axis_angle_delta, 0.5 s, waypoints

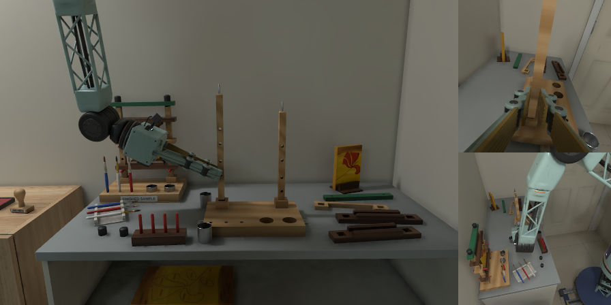R 771 203 137, 60 -68 -43, -75 -66 0, 17. Base. Camera 133 -440 402, 72 65 -23, 67 -74 -2

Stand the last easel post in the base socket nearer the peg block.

position: 0.0 0.0 -0.9; gripper: 0.8
base: 0.0 0.0 0.0
